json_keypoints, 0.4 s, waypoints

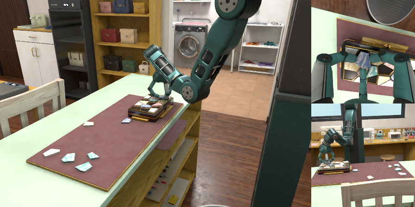R 411 -205 59, 0 0 -100, 29 96 0, 34, tips 0 -25 136, 22 13 136, -22 12 136. Base. Camera -40 799 506, 40 -83 -40, -90 -44 0
{"arm": {"points": [411.5, -204.7, 178.7, 403.5, -230.8, 58.8, 418.9, -179.2, 58.6], "thumb": [0.0, -25.5, 136.2], "index": [22.0, 12.7, 136.3], "middle": [-21.6, 12.5, 136.0]}, "base": [0.0, 0.0, 0.000]}

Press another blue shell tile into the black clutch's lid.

{"arm": {"points": [411.5, -204.7, 180.5, 402.7, -233.7, 60.6, 419.8, -176.2, 60.4], "thumb": [0.0, -29.5, 136.4], "index": [24.2, 13.8, 136.5], "middle": [-23.9, 13.6, 136.3]}}
